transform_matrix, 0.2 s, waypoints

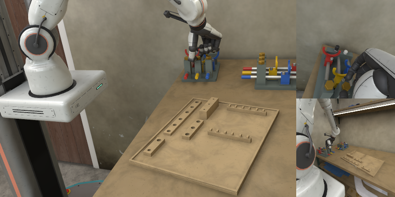R 501 409 92, -19 6 -98, 31 95 0, 16, tips 24 40 154, 24 93 156, 9 62 105, -14 57 94, -30 55 84. Base. Camera 798 -847 541, -36 83 -42, 93 34 -13
matrix: -0.930 0.312 -0.192 0.501 0.307 0.950 0.058 0.409 0.201 -0.005 -0.980 0.092; gripper: 0.016; thumb: 0.024 0.040 0.154; index: 0.024 0.093 0.156; middle: 0.009 0.062 0.105; ring: -0.014 0.057 0.094; little: -0.030 0.055 0.084
base: 0.000 0.000 0.000

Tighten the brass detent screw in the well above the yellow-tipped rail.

matrix: -0.955 0.223 -0.198 0.501 0.219 0.975 0.039 0.409 0.201 -0.006 -0.980 0.092; gripper: 0.011; thumb: 0.025 0.042 0.154; index: 0.025 0.091 0.155; middle: 0.009 0.062 0.104; ring: -0.014 0.057 0.093; little: -0.030 0.056 0.084
